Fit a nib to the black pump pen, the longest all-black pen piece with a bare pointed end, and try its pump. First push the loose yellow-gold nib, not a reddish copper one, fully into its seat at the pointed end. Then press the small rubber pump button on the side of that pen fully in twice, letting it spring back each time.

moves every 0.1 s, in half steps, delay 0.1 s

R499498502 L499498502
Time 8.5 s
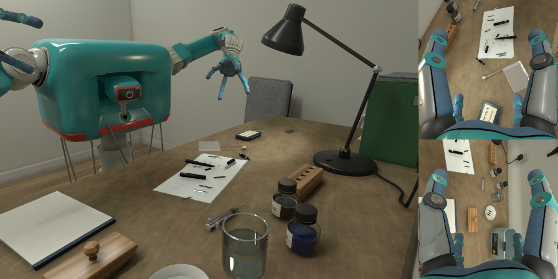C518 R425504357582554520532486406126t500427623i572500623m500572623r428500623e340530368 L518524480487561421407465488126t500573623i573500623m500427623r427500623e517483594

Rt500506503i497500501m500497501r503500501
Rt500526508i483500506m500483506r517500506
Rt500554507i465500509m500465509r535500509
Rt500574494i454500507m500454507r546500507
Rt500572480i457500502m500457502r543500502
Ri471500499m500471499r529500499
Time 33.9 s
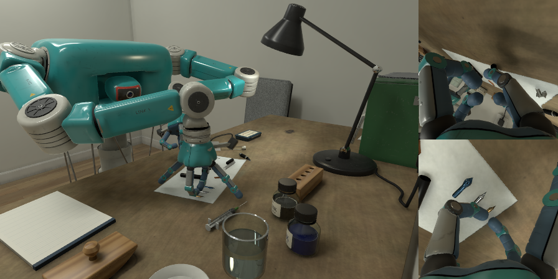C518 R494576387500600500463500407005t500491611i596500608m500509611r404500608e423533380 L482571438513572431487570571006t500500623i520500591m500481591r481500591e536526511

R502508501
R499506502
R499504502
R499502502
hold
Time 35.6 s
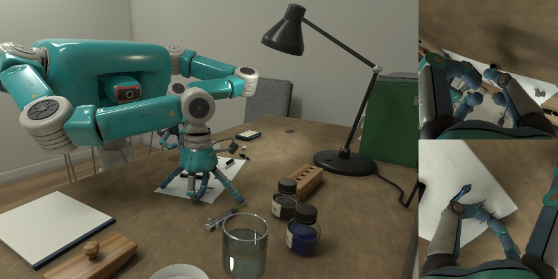C518 R495579387500600499463500407001t500493612i596500608m500507612r404500608e423534381 L482571438513572431487570570006t500500623i520500591m500481591r481500591e536526511

Rt500504497i495500504m500493496r505500504
Rm500493496
R498496499i495500504r505500504
R500488500i495500504r505500504
R500480500i495500504r505500504
R499478502t500503498i494500504r505500504
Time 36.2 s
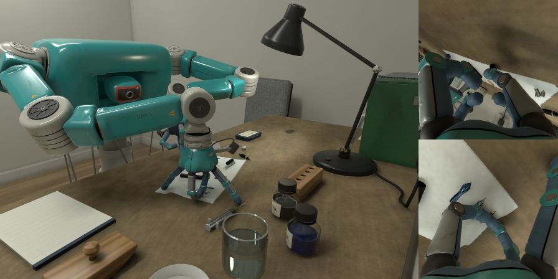C518 R495578387500600500463500407000t500495610i591500613m500505610r409500612e423533381 L482571438513572431487570571006t500500623i520500591m500481591r481500591e536526511

R497478500i494500504r506500504
R499480502i495500503r506500504
R499486502i495500503
R499492502r504500502
Rt500501500i497500502m500498499r502500501
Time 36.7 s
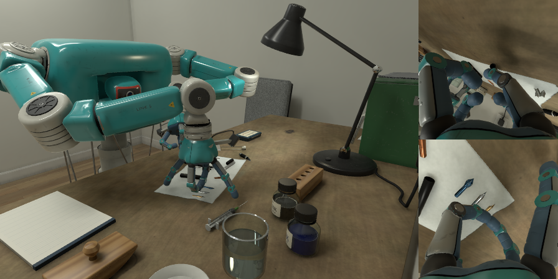C518 R495574387500600500463500407000t500495610i583500618m500505610r416500618e423532380 L482571438513572431487570571006t500500623i520500591m500481591r481500591e536526511

Ri501500500r500500499
Rt500501499i502500499r498500499
R492498504t500500499i505500496m500500499r495500497
R487498507t500497500i510500493m500503500r490500493
R484498508t500496500i512500491m500504500r489500492
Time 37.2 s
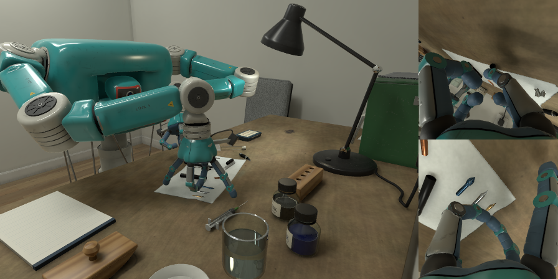C518 R494574387500600500463500407000t500494611i584500618m500505611r415500617e423532380 L482571438513572431487570571006t500500623i520500591m500481591r481500591e536526511

R485496506i511500492r490500493
hold
R496498502r497500497
hold
hold
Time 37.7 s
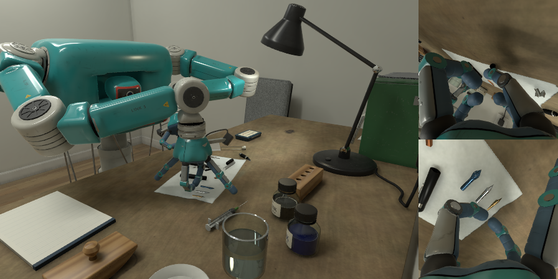C518 R492574388500600500463500407005t500491611i596500609m500509611r405500609e421533379 L482571438513572431487570571006t500500623i520500591m500481591r481500591e536526511

R507504498500504500500
R513514493500508500500
R515516494500506500500
R511514496
R507512498
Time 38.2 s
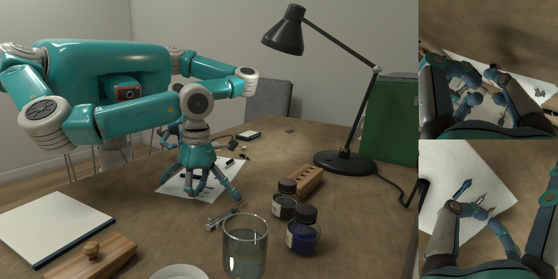C518 R494577387500600500459500409005t500491611i596500609m500509611r404500608e422533381 L482571438513572431487570571006t500500623i520500591m500481591r481500591e536526511

R501512498
R499510502
R499506502
Rm500501501
Rt500499502
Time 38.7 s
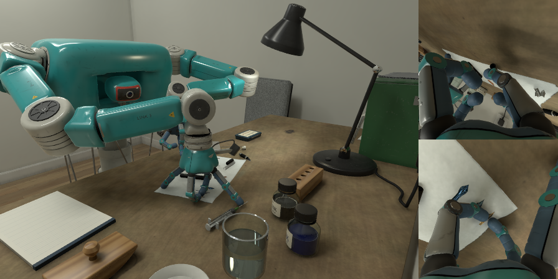C518 R495579387500600500459500409004t500491610i596500609m500509610r404500608e423534382 L482571438513572431487570570006t500500623i520500591m500481591r481500591e536526511

Rm500501502
hold
Rm500502503
Rt500500502m500500502
Rt500503501m500496501
Rt500504501
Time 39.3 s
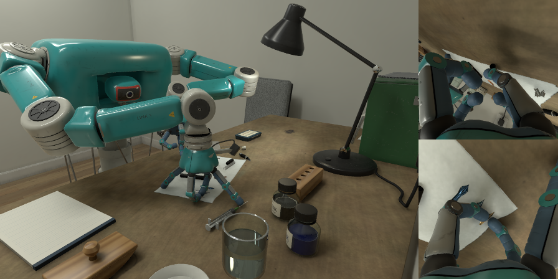C518 R495579387500600500459500409003t500492610i596500609m500509610r404500608e423534382 L482571438513572431487570571006t500500623i520500591m500481591r481500591e536526511

Rt500502501m500498501
Rt500503498i499500500m500495497r500500501
Rt500503497i499500501m500494496r501500501
Ri498500501r502500502
Ri499500500r504500504
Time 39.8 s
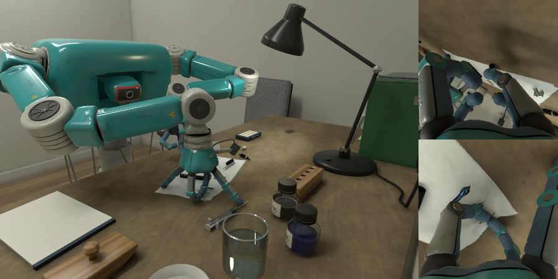C518 R495579387500600500459500409000t500493610i594500610m500507611r404500608e423534382 L482571438513572431487570571006t500500623i520500591m500481591r481500591e536526511

hold
Ri498500502r504500503
Ri499500501r502500501
hold
R497502500i498500502r503500503
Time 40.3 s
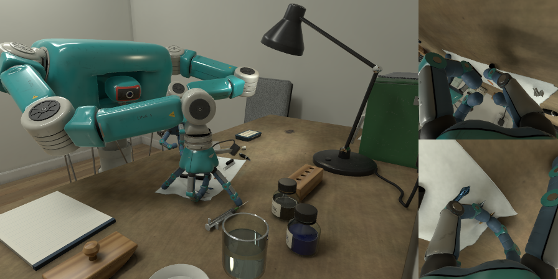C518 R495579387500600500459500409000t500493610i593500611m500507610r406500610e423534382 L482571438513572431487570570006t500500623i520500591m500481591r481500591e536526511

hold
hold
R499500502i500500499r502500501
Rr501500501
Rt500503499
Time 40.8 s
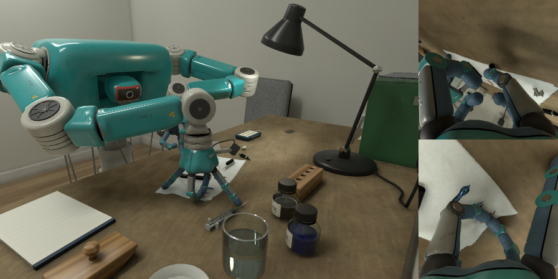C518 R495579387500600500459500409000t500494610i592500612m500504609r406500611e423534382 L482571438513572431487570571006t500500623i520500591m500481591r481500591e536526511

Rt500503498i501500499m500496497
R497502500t500504498m500495497r501500501
Rt500504497i501500500m500494496
Rt500505497m500493495r502500502
R497498500m500492495r503500502
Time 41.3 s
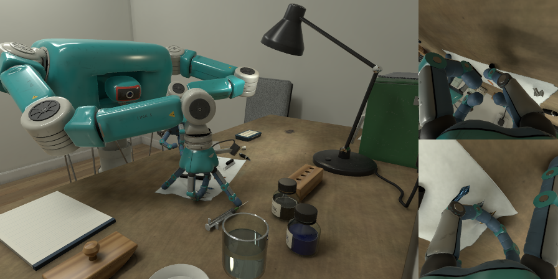C518 R495579386500600500459500409000t500495610i592500612m500504609r406500610e423534382 L482571438513572431487570571006t500500623i520500591m500481591r481500591e536526511

R499496502t500506496i499500501m500492494
R499492502i497500503m500491493r503500502
R499488502t500507495m500490492r505500504
R499484502i498500501m500489491r505500504
R499480502t500508494i499500501m500488491r505500504
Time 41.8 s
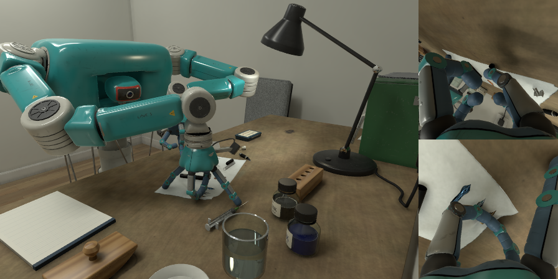C518 R495578387500600500459500409000t500496610i591500613m500504609r409500613e423534381 L482571438513572431487570571006t500500623i520500591m500481591r481500591e536526511

R499484502i499500501m500487490
Rt500509493i497500502m500487489
R498496499t500509492i499500501m500486488
Rt500510492m500485487
Rt500510491i499500500m500484486
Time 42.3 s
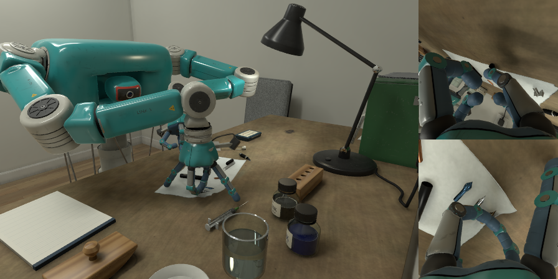C518 R495575387500600500460500409000t500496610i588500615m500504610r414500616e423533381 L482571438513572431487570571006t500500623i520500591m500481591r481500591e536526511

Rt500511491i499500500
Rt500511490m500483485r501500500
Rt500512490i496500502m500482484
R499494502t500512489i494500503m500482483r502500501
R499486504t500513488i495500503m500481482r504500502
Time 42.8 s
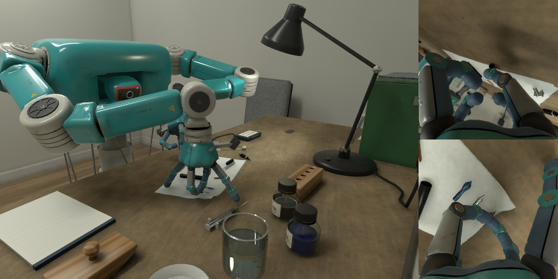C518 R495575386500600500459500409000t500496610i587500615m500504610r415500617e423533381 L482571438513572431487570571006t500500623i520500591m500481591r481500591e536526511

R502476507i496500502m500480481r505500503
R504472514t500514487i498500502m500480480
R506474518i497500502r503500502
R503484512t500515486m500479478r502500501
R501492506i497500501m500478478r502500501
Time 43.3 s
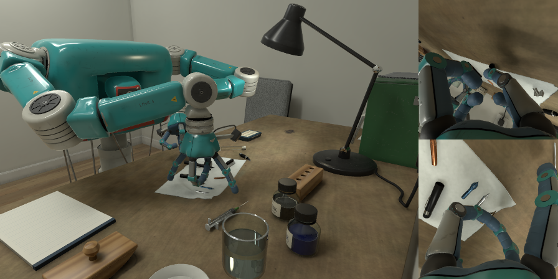C518 R496570389500600500459500409000t500496610i581500619m500504610r420500620e425531382 L482571438513572431487570571006t500500623i520500591m500481591r481500591e536526511

Rt500515485i498500501m500478477r502500501
Rt500516485i498500501m500477476r502500501
R501498506t500515486i498500501m500478478r502500501
R508498522t500512490i497500501m500482484r503500501
R516498541502502501500t500509492m500485488e521494519
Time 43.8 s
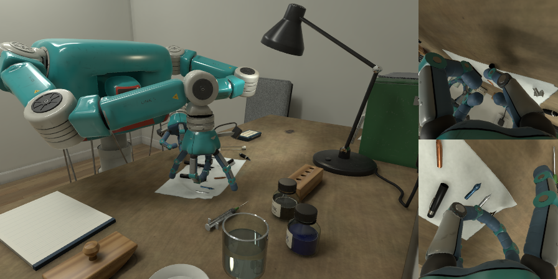C518 R496570389500600500459500409000t500496610i578500621m500504610r422500621e425530382 L482571438513572431487570571006t500500623i520500591m500481591r481500591e536526511

R524496560502502504500t500507494i498500501m500488491e529492531
R528496574t500506495m500490492e539494541
R533498584500502503500t500505496m500491494
R533498584502502504500m500492495
R529498576t500504497m500493495
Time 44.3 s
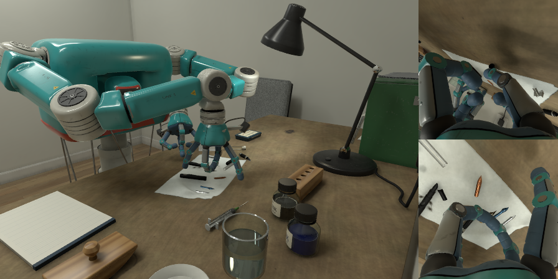C518 R503570406498600501458500409000t500496611i575500622m500504610r425500622e434529391 L482571438513572431487570571006t500500623i520500591m500481591r481500591e536526511

R525496565502502501500
R520496549m500494496
R514498534t500504497i501500500
R505498517500500500500r499500500
Ri501500499
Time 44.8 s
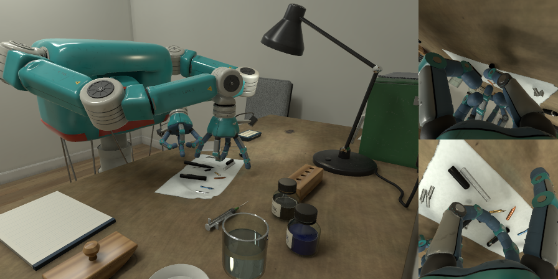C518 R510570422496600502457500410000t500495611i575500622m500504611r425500622e442527403 L482571438513572431487570571006t500500623i520500591m500481591r481500591e536526511

Ri501500499r498500499
Ri502500499
R496496502t500503497m500495496r498500499 L501498506
R491496505499500502500t500499498i508500496m500500498r493500496 L504498521
R487496507497500500500t500494500i513500492m500506500r486500492 L505498535
R485496506496500499500t500491500i514500491m500510500r486500491 L507498533
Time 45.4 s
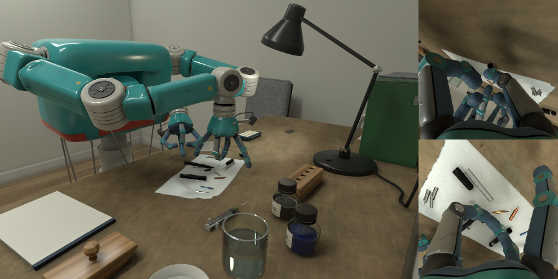C518 R509570423495600502457499410000t500495611i579500620m500504611r421500620e442527403 L482571440513572431487570571006t500500623i520500591m500481591r481500591e537526513

R486496504i513500491m500509501r489500492 L505498527
R488496506497500500500m500506501r492500493 L504496524
R488496506i505500496 L500496523e498542534
R488494506497500500500t500501500m500500501 L501496521e476614565
R488494506496500502500t500501500 L490494513497506500500e436670574
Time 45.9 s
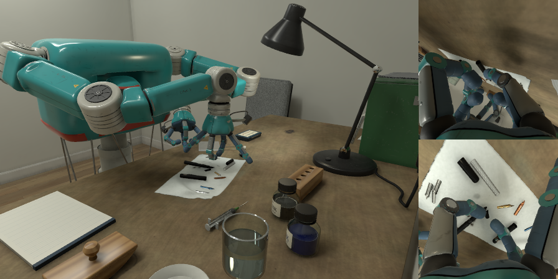C518 R506569424496600499457497410014t500486611i595500609m500514611r405500610e440529401 L483571447513572431487570571006t500500623i520500591m500481591r481500591e539529521

R487494507r499500500e497494490 L486490504496506499500e394688564
R485496506497500500500e494494488 L505496509498498499500e355680561
R485496506496500499500e495496491 L522506517503492500500e369626552
R502498501500500500500 L507496501498500499500e502496501
hold
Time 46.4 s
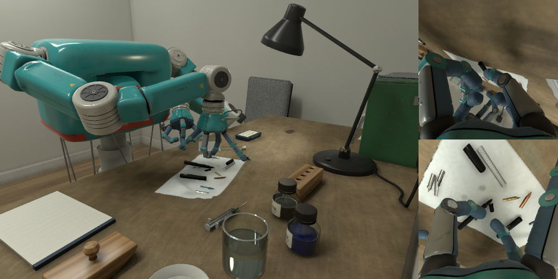C518 R502569426495600495457494410013t500487611i596500609m500513612r403500608e439529399 L482569449511571430489571570006t500500623i520500591m500481591r481500591e520563534

hold
hold
hold
R491506505494500501500t500498500m500501499
R481512511489500504500e500498497
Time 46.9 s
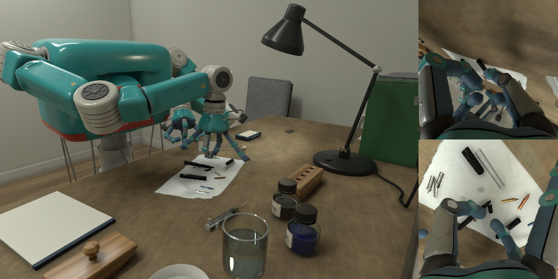C518 R503569425495600496457495410013t500487611i596500609m500513612r404500608e440528399 L483569449511570430489571570006t500500623i520500591m500481591r481500591e520564534

R477516513486500504500t500499500e500496497
R477516510485500503500m500501500 L497496500
R480514509488498503500
R485510509492498501500e501496498 L499498502
Re500494497
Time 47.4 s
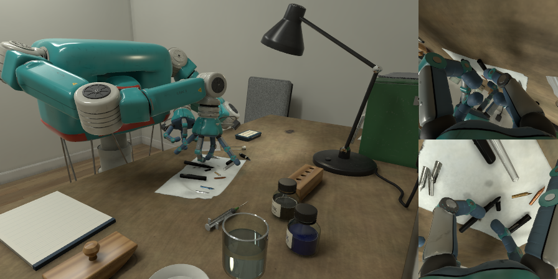C518 R498573427492598485458483411015t500486611i596500609m500514611r404500608e439529399 L483569449511570430489571569006t500500623i520500591m500481591r481500591e520564534

R497498500
hold
hold
R497506500
R497514500
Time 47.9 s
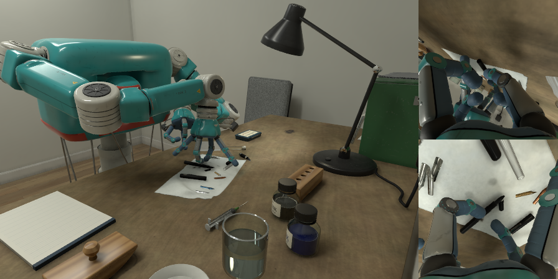C518 R497574428492598483458481411015t500486611i596500609m500514611r404500608e439528399 L483569449511570430489571569006t500500623i520500591m500481591r481500591e520564535

R497514500
R499510502
R499504502
hold
Rt500504500m500496500
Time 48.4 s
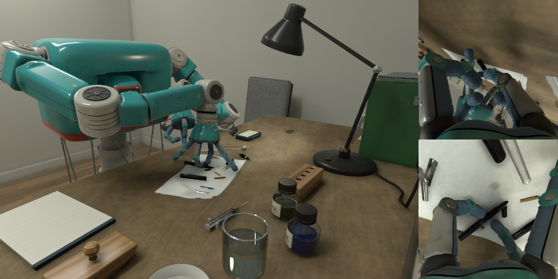C518 R496578428492598483458481411015t500486611i596500609m500514611r404500608e439530399 L483569449511570430489571569006t500500623i520500591m500481591r481500591e520564535

Rt500505500m500495500
hold
Rt500501499m500498499
Rt500503498i498500502m500495497r502500502
Rt500501499i500500499m500499499r501500500
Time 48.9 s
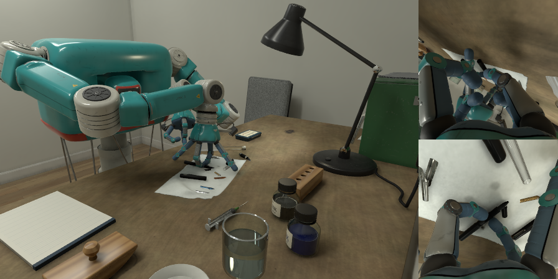C518 R496578428492598483458481411006t500490611i596500609m500510611r404500608e439530399 L483569449511570430489571569006t500500623i520500591m500481591r481500591e520564535

Rt500503499i499500501m500496498r502500501
Ri496500503m500496498r504500503
Ri495500504r504500503
R499498502508498496500i495500504r503500503
R499496502518496494500t500503498i495500504r502500501
